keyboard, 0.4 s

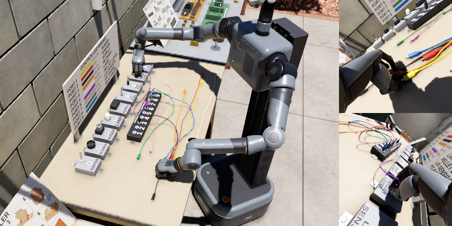R -143 1300 1829, -3 100 -8, -18 -9 -98, 2, tips 17 37 122, 24 57 125, 6 55 124, -14 43 56. L 13 1360 1096, -13 99 9, 96 15 -25, 0, tips 16 -34 107, 25 -55 109, 6 -45 64, -14 -42 56. Base. Camera 1361, 2 66 75, 100 -3 0

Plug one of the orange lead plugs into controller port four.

R> a1 r11 j1 z3 thumb -1 -17 5 index 1 12 5 middle 0 11 5 L> r18 w1 i1
